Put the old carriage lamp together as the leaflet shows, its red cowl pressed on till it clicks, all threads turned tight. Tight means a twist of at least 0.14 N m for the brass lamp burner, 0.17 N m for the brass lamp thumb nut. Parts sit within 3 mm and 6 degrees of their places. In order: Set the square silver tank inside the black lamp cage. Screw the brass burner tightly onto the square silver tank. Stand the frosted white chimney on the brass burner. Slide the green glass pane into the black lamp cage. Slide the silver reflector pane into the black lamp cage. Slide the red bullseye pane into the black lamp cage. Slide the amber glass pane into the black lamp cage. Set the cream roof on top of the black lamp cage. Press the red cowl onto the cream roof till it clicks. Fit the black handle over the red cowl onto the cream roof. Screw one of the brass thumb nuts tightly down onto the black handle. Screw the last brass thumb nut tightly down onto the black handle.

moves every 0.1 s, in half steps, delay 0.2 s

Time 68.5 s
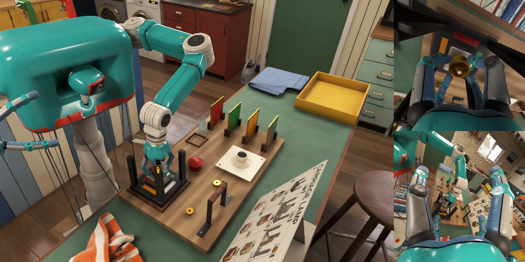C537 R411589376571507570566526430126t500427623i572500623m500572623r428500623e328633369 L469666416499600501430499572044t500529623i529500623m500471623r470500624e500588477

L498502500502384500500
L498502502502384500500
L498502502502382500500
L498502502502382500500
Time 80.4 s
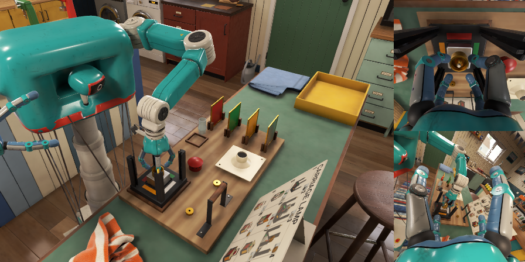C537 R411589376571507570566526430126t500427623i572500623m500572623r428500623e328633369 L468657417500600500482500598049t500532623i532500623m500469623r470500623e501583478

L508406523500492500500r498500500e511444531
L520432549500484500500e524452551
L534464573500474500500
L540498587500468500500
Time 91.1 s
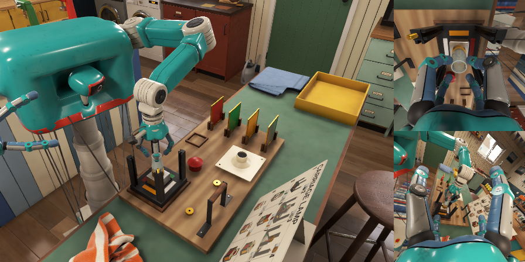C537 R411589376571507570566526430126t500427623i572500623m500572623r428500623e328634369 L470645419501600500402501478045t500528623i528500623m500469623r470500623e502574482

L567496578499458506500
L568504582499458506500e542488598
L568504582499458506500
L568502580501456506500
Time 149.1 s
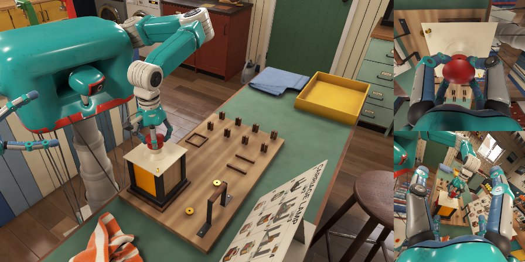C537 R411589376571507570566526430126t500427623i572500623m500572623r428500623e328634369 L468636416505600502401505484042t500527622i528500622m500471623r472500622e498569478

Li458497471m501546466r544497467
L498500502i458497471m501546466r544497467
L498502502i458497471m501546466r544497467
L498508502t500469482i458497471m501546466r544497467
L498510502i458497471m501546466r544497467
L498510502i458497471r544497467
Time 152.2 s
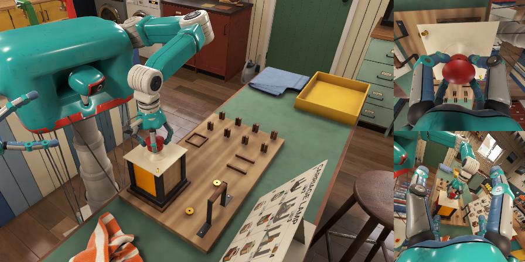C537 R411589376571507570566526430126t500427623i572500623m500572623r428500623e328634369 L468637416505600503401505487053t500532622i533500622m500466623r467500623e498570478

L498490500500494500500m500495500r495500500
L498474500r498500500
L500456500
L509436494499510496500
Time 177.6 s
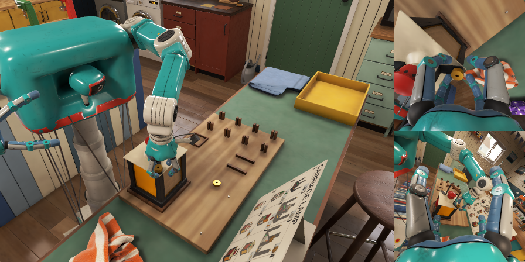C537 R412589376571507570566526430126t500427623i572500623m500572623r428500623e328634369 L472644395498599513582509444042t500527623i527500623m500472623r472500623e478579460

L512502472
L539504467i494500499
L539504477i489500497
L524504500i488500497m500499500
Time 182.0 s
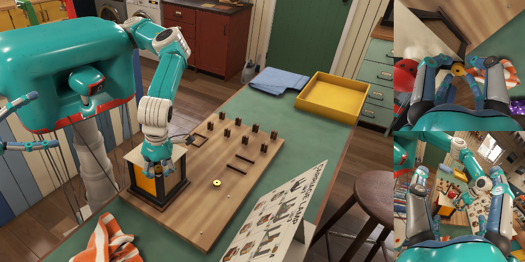C537 R412589376571507570566526430126t500427623i572500623m500572623r428500623e328634369 L473644396498599513582509444042t500528623i526500623m500472623r472500623e478578460

L477504473
L519502467
L542504471i492500498
L538504484i486500497
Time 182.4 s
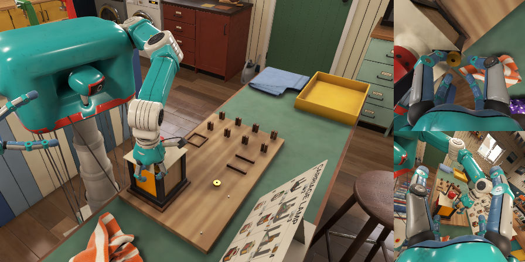C537 R411588377571507570566525430126t500427623i572500623m500572623r428500623e328634369 L469644391498599513582510444042t500528623i539500625m500472623r472500623e470583456

L527504504i488500497
L529498530i497500499
L529498544i501500500
L508498539i502500501
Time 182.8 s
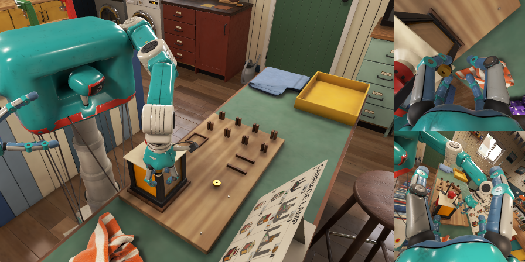C537 R411589376571507570566526430126t500427623i572500623m500572623r428500623e328634369 L475644391497599513582510444044t500528623i525500622m500470623r472500623e472584456

L473500521i502500501m500509499
L441500497m500509499
L436502482m500503500
L476502476
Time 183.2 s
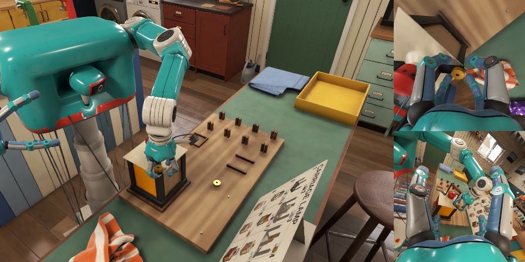C537 R412589376571507570566526430126t500427623i572500623m500572623r428500623e328634369 L471644395498599513582509444042t500528623i528500623m500472623r472500623e478579460

L521502470m500499500
L542504471i492500498
L536504482i487500497
L527504504i489500497
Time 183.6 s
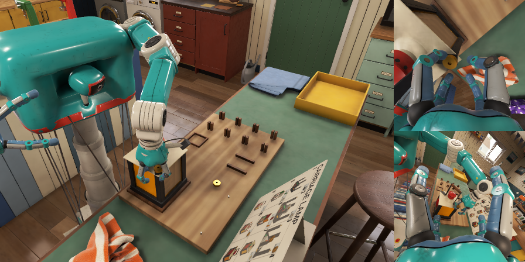C537 R411588376571507570566526430126t500427623i572500623m500572623r428500623e328634369 L472644389498599513582509444041t500528623i535500624m500473623r472500623e468585454

L529500530i497500500
L529498544i501500501
L508498539
L473498521m500509498
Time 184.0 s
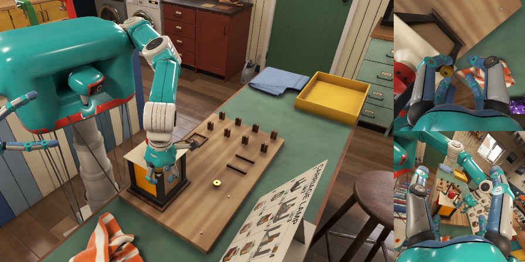C537 R411589376571507570566525430126t500427623i572500623m500572623r428500623e328634369 L476644393497599513582510444049t500528623i526500623m500465625r472500623e476582458

L443500499m500508498
L439502484m500503500
L476504476m500500501
L521504468m500499500
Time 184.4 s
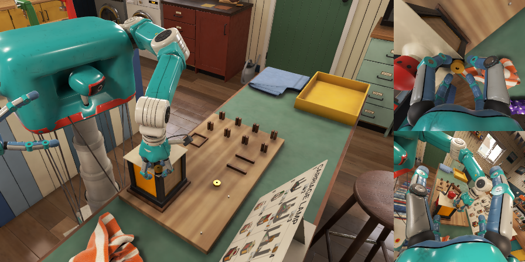C537 R411589376571507570566526430126t500427623i572500623m500572623r428500623e328634369 L468644394498599513582509444041t500528623i530500624m500473623r472500623e475579458

L542504469i492500498m500499500
L536504482i487500497
L527502506i489500497
L529498532i498500499
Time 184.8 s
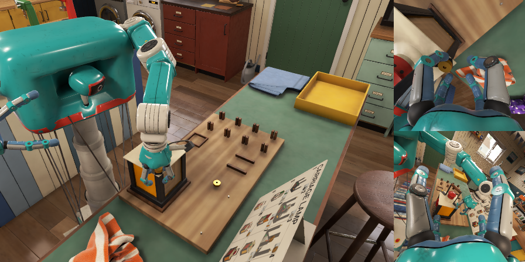C537 R411589376571507570566526430126t500427623i572500623m500572623r428500623e328634369 L473644388497599513582510444042t500528623i529500623m500473623r472500623e466586454

L529498544i501500500
L508500539i502500501
L473500521m500509498
L441500497m500508498
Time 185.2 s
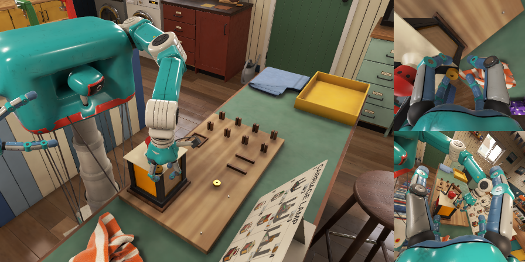C537 R411589376571507570566526430126t500427623i572500623m500572623r428500623e328634369 L477644395498599513582509444048t500528623i527500623m500467624r472500623e479580460

L437502484m500503499
L478502475
L523502468m500499500
L542504469i492500498
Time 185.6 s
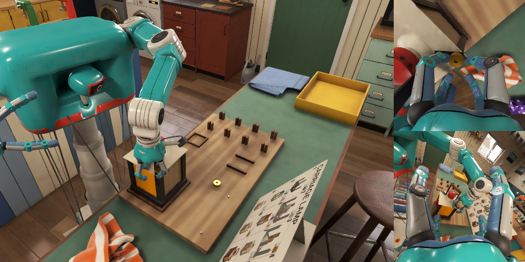C537 R411588376571507570566525430126t500427623i572500623m500572623r428500623e328634369 L467644393498599513582510444041t500528623i534500625m500473623r472500623e473581457

L534504482i487500497
L527502506i490500497
L531500531i498500499
L529500544i501500500
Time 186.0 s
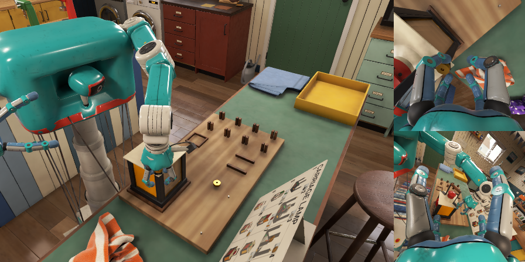C537 R411589376571507570566526430126t500427623i572500623m500572623r428500623e328634369 L475644389498599513582510444042t500528623i526500622m500472623r472500623e468586454

L506500539i502500501m500502500
L473498521m500509499
L443500497m500509499
L437502484m500503499
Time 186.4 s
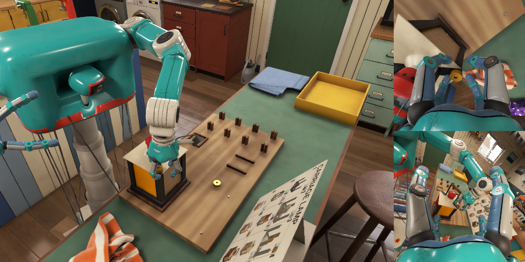C537 R412589376571507570566526430126t500427623i572500623m500572623r428500623e328634369 L475644396498599513582509444044t500528623i527500623m500470623r472500623e479579460

L476502476
L523502468m500499500
L542504469i492500498
L534504482i487500497
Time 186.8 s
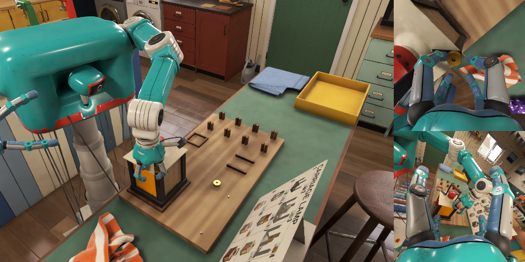C537 R411588377571507570566525430126t500427623i572500623m500572623r428500623e328634369 L470644391498599513582509444041t500528623i538500625m500473623r472500623e471583456

L527502506i489500498
L531500531i497500500
L530500546i501500500
L508500539i502500501
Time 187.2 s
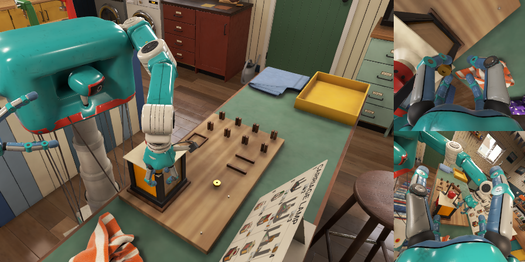C537 R411589376571507570566526430126t500427623i572500623m500572623r428500623e328634369 L475644391497599513582510444043t500528623i525500623m500471623r472500623e472584456

L475500522m500507499
L443500499m500508498
L437502484m500503499
L476502476m500501500
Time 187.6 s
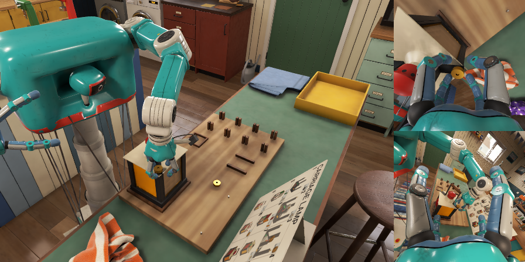C537 R412589376571507570566526430126t500427623i572500623m500572623r428500623e328634369 L471644395498599513582509444042t500528623i527500623m500472623r472500623e478579460

L523502468i497500499
L544504469i493500498
L540504481i486500497
L527504506i488500497
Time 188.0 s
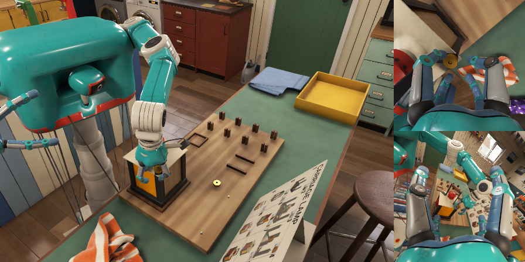C537 R411588377571507570566525430126t500427623i572500623m500572623r428500623e328634369 L472644389498599513582509444041t500528623i535500625m500473623r472500623e468585454

L529498532i497500499
L529498544i501500500
L508500539
L478502526
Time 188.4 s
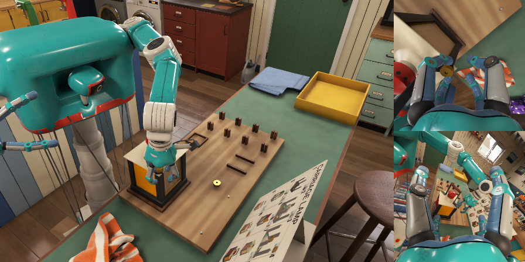C537 R411589376571507570566525430126t500427623i572500623m500572623r428500623e328634369 L476644393497599512582510444045t500528623i526500622m500469624r472500623e476582458

L474504514m500503500
hold
L494502501m500501500
hold
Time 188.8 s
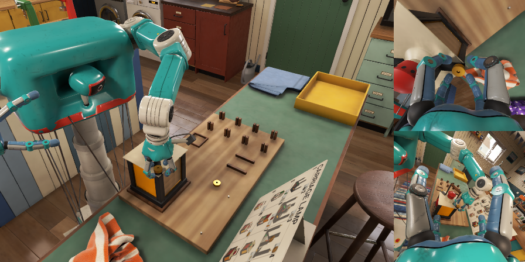C537 R411589376571507570566526430126t500427623i572500623m500572623r428500623e328634369 L472644396498599513582509444042t500528623i527500623m500473623r472500623e479579460

hold
Lm500499500
L498500502500498500500t500498500i499500500m500503500r502500500
L498500502495486497500t500495500i496500500m500505500r505500500
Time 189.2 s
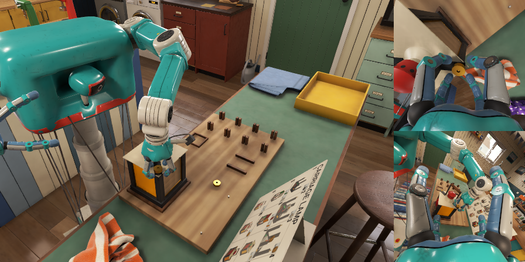C537 R411589376571507570566526430126t500427623i572500623m500572623r428500623e328634369 L472644396498599513582509444041t500528623i527500623m500473623r472500623e479579460

L499498504489472496500e518472513
L499498504491466495500t500495500i496500500m500506500r505500500
L498500502497464496500t500495500i496500500m500506500r505500500
L496502501500468498500t500495500i496500500m500506500r505500500
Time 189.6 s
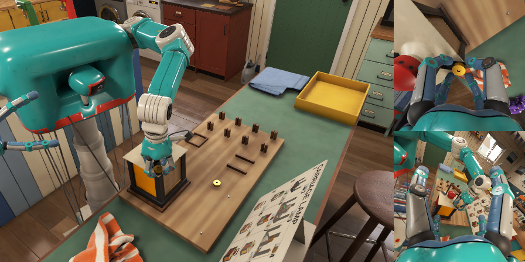C537 R411589376571507570566526430126t500427623i572500623m500572623r428500623e328634369 L473644396498600507591504458032t500523623i524500623m500477623r477500623e482575463

L498500500500474498500t500495500i496500500m500506499r505500500
L500500502500484498500t500495500i496500500m500506499r505500500
Lt500495500i496500500m500501499r505500500
Lt500500499i496500500m500501500r505500500
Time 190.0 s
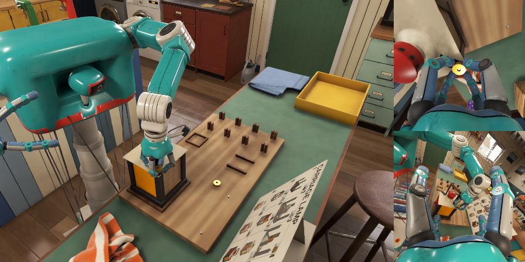C537 R411589376571507570566526430126t500427623i572500623m500572623r428500623e328634369 L472644396499600507597503476021t500517623i520500623m500482624r482500623e482575463

Lt500500499i496500500r500500499
Lt500494498i494500498m500508497r507500497
Lt500481490i476500485m500526484r525500484
L498502502500506500500t500474484i467500476m500535474r534500475
L498502502500514502500
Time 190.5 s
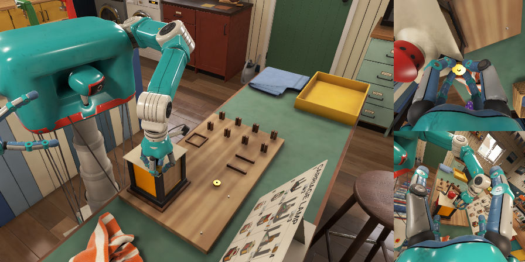C537 R411589376571507570566526430126t500427623i572500623m500572623r428500623e328634369 L472644396499600506597503476018t500515623i516500623m500483623r484500623e482575463

L498500502500526502500t500476484
L498500502498534502500i470500478m500533476
L498500502498540502500t500474481i466500473m500536471r535500472
L498500502498544502500t500471478i463500468m500539466r538500467
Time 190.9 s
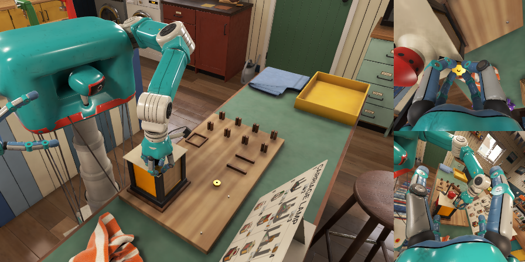C537 R411589376571507570566526430126t500427623i572500623m500572623r428500623e328634369 L472644396499600507592504460017t500514623i515500622m500484623r485500622e482575463

L498500502498546502500t500469475i461500464m500541461r540500462
L498500502499546504500
L498498502499546504500
L498498502498544502500
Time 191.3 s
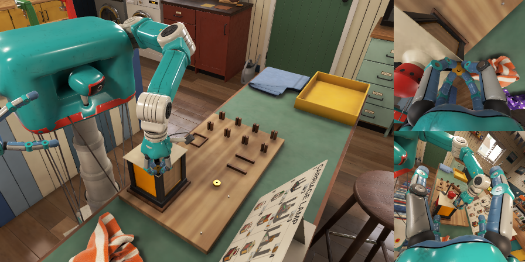C537 R411589376571507570566526430126t500427623i572500623m500572623r428500623e328634369 L472644396499600507573506432016t500513622i515500622m500484623r486500622e482576463

L498498502498530502500
hold
L500498502500504500500
hold
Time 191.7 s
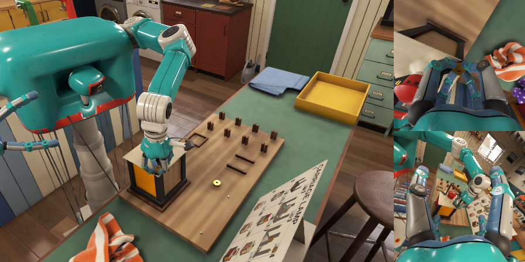C537 R411589376571507570566526430126t500427623i572500623m500572623r428500623e328634369 L472644396498600507557506418016t500513622i515500622m500484623r486500622e483577463

Lt500473480i465500471m500538468r536500469
L498498502500502500500t500488493i483500491m500519490r518500490
Lt500501500i500500501m500500501r500500501
L500496502t500502500i502500500m500498500r498500500
L500492502t500503500i502500500m500497500r498500500
L498476502t500503500i503500499m500497499r497500499
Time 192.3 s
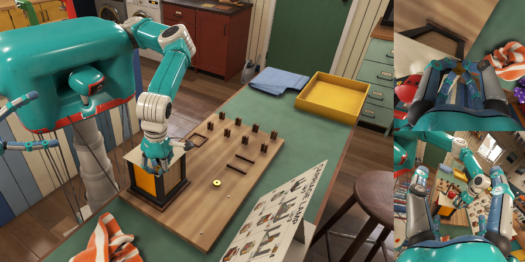C537 R411589376571507570566526430126t500427623i572500623m500572623r428500623e328634369 L472644396499600507557506418020t500515623i517500623m500483624r484500623e483577463

L498456502t500508500i508500500m500493499r493500499
L498430502i507500501r493500500
L498410502i505500501m500495500
L498398500
